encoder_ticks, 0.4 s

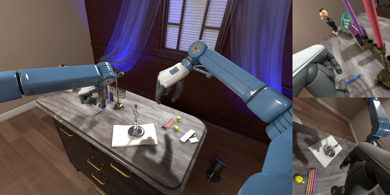R joints 56 60 -45 83 107 -87 -83, 732 -452 143, 18 2 -98, -11 99 0, 37, tips 21 26 177, 22 107 178, 9 62 106, -14 57 94, -30 55 85. L joints 81 -1 -93 62 48 -95 109, 863 -84 50, 0 1 -100, -71 -71 0, 8, tips 24 -45 154, 25 -87 157, 9 -61 105, -14 -57 94, -30 -56 84. Torso joints 397. Camera 129 -208 567, 82 -19 -54, -20 -98 3
2685,2730,1542,2990,3261,1057,1106,37,21,26,177,22,107,178,9,62,106,-14,57,94,-30,55,85,2966,2040,987,2757,2593,964,3290,8,24,-45,154,25,-87,157,9,-61,105,-14,-57,94,-30,-56,84,397

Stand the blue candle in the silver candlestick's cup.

2685,2730,1542,2990,3261,1058,1106,37,22,26,177,21,107,178,9,62,106,-14,57,94,-30,55,85,2946,2033,966,2735,2586,993,3299,8,24,-45,154,25,-87,157,8,-62,105,-14,-57,94,-30,-56,84,397
